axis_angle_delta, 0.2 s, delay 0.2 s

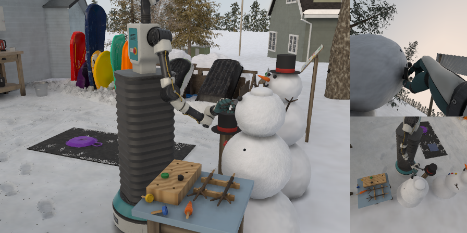R 271 -549 964, -6 -98 -16, 5 -16 99, 6, tips 16 32 124, 15 61 126, 6 45 63, -10 43 56, -22 42 51. Base. Camera -892 -1946 1451, 47 84 -28, 87 -49 0

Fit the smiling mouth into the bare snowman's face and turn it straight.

position: 0.0 0.0 -0.1; rotation: 0.84 0.54 0.10 0.2; gripper: 2.0; thumb: -0.1 -1.2 0.0; index: 0.0 1.2 -0.1; middle: 0.0 -0.1 0.5; ring: 0.0 -0.2 0.4; little: 0.1 -0.2 0.3
base: 0.0 0.0 0.0
